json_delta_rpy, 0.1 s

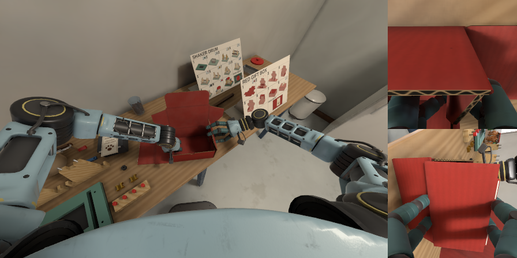R 437 -129 111, -3 89 -45, -2 45 89, 74, tips 19 -37 131, 19 53 131, -19 52 130, -19 -38 131. L 430 77 22, 26 1 -97, -2 100 1, 0, tips 18 5 129, 19 -9 129, -19 -6 128, -19 9 130. Base. Head -5 56. Camera 117 -8 652, 56 -5 -83, -9 -100 0

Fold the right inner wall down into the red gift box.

{"right": {"position": {"x": -0.4, "y": 0.2, "z": 0.2}, "grip": 0.53}, "left": {"position": {"x": -0.2, "y": 0.1, "z": -0.6}}}
